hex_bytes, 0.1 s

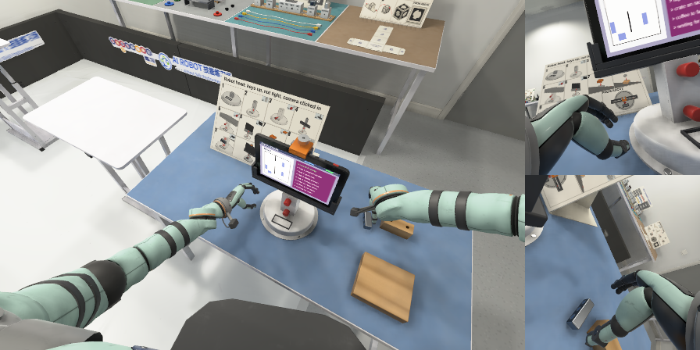R 335 640 371, 20 98 -5, 22 0 98, 76, tips 13 -5 104, 18 84 106, 4 83 105. L -31 690 437, 67 71 20, -16 41 -90, 32, tips 13 -17 104, 17 -62 105, 3 -61 105. Base. Camera 733, 0 79 62, 100 1 0

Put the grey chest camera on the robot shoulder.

80B8018568008008000F680080080080080080080080080080080080080080080098A800800800800800800800800800800800800
